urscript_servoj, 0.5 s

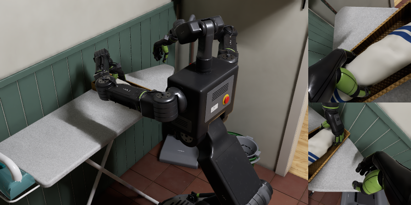R joints 95 62 -71 129 75 -89 60, 423 -211 1059, 0 1 -100, 100 9 0, 22, tips 15 28 125, 21 66 125, 4 65 125, -13 66 122, -27 68 109. L joints 83 5 -79 48 98 -75 -50, 574 -25 910, 0 17 -99, -1 99 17, 72, tips 15 -5 125, 21 -93 126, 4 -91 125, -13 -94 122, -27 -91 108. Torso joints 387. Base. Camera -707 1138 1947, 55 -63 -55, -75 -66 0
servoj([1.6601, 1.0838, -1.2358, 2.2509, 1.3025, -1.5474, 1.0502]) # right
rq_move(196) # right
set_thumb([0.015, 0.028, 0.125]) # right
set_index([0.021, 0.066, 0.125]) # right
set_middle([0.004, 0.065, 0.125]) # right
set_ring([-0.013, 0.066, 0.122]) # right
set_little([-0.027, 0.068, 0.109]) # right
servoj([1.4474, 0.0908, -1.3714, 0.8424, 1.7133, -1.3080, -0.8668]) # left
rq_move(63) # left
set_thumb([0.015, -0.005, 0.125]) # left
set_index([0.021, -0.093, 0.126]) # left
set_middle([0.004, -0.091, 0.125]) # left
set_ring([-0.013, -0.094, 0.122]) # left
set_little([-0.027, -0.091, 0.108]) # left
set_torso([0.387])
set_base([0.000, 0.000, 0.0000])

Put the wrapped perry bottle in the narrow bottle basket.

servoj([1.6605, 1.0855, -1.2349, 2.2509, 1.3040, -1.5472, 1.0489]) # right
rq_move(194) # right
set_thumb([0.015, 0.027, 0.124]) # right
servoj([1.4845, 0.1024, -1.4020, 0.8673, 1.7554, -1.2908, -0.8174]) # left
rq_move(37) # left
set_thumb([0.015, 0.002, 0.125]) # left
set_index([0.021, -0.095, 0.126]) # left
set_middle([0.004, -0.097, 0.125]) # left
set_ring([-0.013, -0.095, 0.122]) # left
set_little([-0.028, -0.097, 0.106]) # left
set_base([0.000, 0.000, 0.0001])
